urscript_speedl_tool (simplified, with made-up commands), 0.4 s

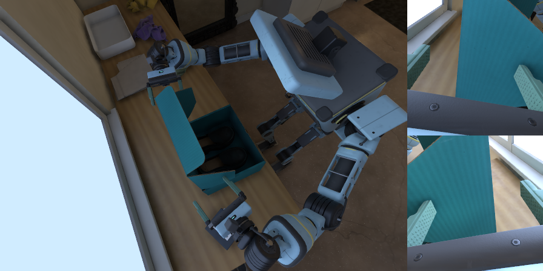R -204 635 451, 21 26 -94, -98 0 -21, 110. L -34 634 87, -60 26 75, 78 1 62, 110. Base. Camera 1755, -9 91 41, 100 9 0

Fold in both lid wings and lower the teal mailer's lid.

right: speedl(in_tool([0.015, -0.003, 0.046, 0.54, -0.04, -0.16]), a=5)
right: rq_move(0)
left: speedl(in_tool([0.013, 0.001, 0.045, -0.52, -0.03, 0.16]), a=5)
left: rq_move(1)
set_base([0.000, 0.000, 0.000])
